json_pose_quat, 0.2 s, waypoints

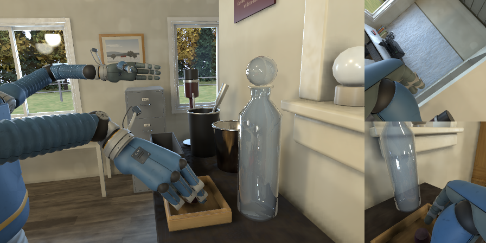R 829 -373 47, 52 24 -82, 51 -86 8, 45, tips 27 25 198, 27 121 200, 10 70 120, -19 65 107. L 746 321 391, 71 -70 -9, -70 -71 0, 154, tips 26 17 196, 37 -167 199, 7 -168 200, -22 -169 194. Camera 721 -974 389, 16 96 -22, 98 -17 -4
{"right": {"position": [0.829, -0.373, 0.047], "rotation": [0.045, -0.916, -0.265, -0.298], "gripper": 0.045, "thumb": [0.027, 0.025, 0.198], "index": [0.027, 0.121, 0.200], "middle": [0.010, 0.070, 0.120], "ring": [-0.019, 0.065, 0.107]}, "left": {"position": [0.746, 0.321, 0.391], "rotation": [0.256, 0.683, -0.282, 0.623], "gripper": 0.154, "thumb": [0.026, 0.017, 0.196], "index": [0.037, -0.167, 0.199], "middle": [0.007, -0.168, 0.200], "ring": [-0.022, -0.169, 0.194]}}

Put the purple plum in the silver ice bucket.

{"right": {"position": [0.831, -0.372, 0.043], "rotation": [0.041, -0.916, -0.265, -0.297], "gripper": 0.040, "thumb": [0.027, 0.031, 0.198], "index": [0.027, 0.117, 0.199], "middle": [0.010, 0.070, 0.119], "ring": [-0.019, 0.065, 0.106]}, "left": {"position": [0.746, 0.320, 0.391], "rotation": [0.255, 0.683, -0.282, 0.624]}}
